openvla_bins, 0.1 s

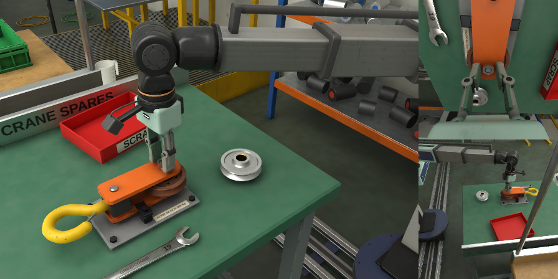R -92 37 771, -1 81 59, -69 -43 59, 28. Base. Camera 581, 0 -81 -59

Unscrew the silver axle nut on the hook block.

128 128 128 128 128 127 25 128 128 128
